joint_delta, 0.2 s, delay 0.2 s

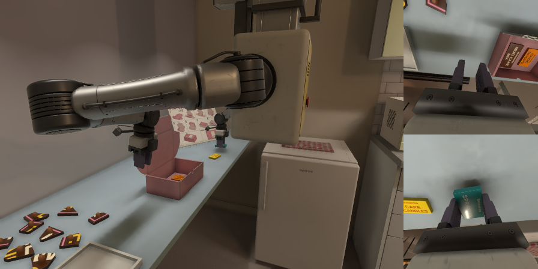R joints 49 75 -81 69 92 -57 -13, 407 -656 902, 0 0 -100, 9 -100 0, 44. L joints 82 39 -101 125 67 -80 91, 411 128 1046, 13 0 -99, 2 -100 0, 26. Torso joints 632. Base. Camera -111 760 1347, 41 -88 -24, -91 -42 0

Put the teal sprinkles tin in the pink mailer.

R515532509700406463699497
